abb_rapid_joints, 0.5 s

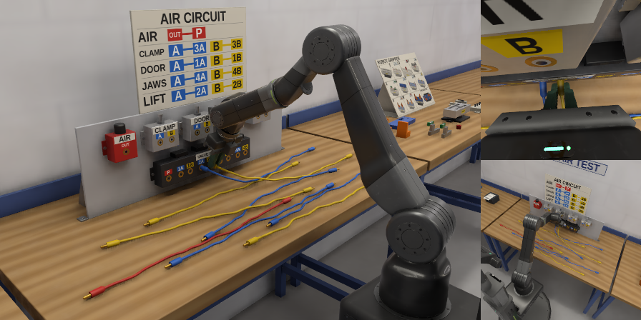R joints -13 39 74 -7 37 12, 718 73 69, 49 5 -87, 9 -100 0, 12. Torso joints 353. Base. Camera -363 846 555, 73 -59 -34, -64 -77 -1
MoveAbsJ [-13.3,39.2,74.5,-6.5,37.0,12.1], vmax, fine, tool0;
g_MoveTo 11.7;
Set_torso [353.3];
Set_base [0.0,0.0,0.0];

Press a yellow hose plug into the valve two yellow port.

MoveAbsJ [-13.3,39.2,74.5,-6.6,37.0,12.1], vmax, fine, tool0;
g_MoveTo 22.7;
Set_base [-0.4,-0.1,0.0];
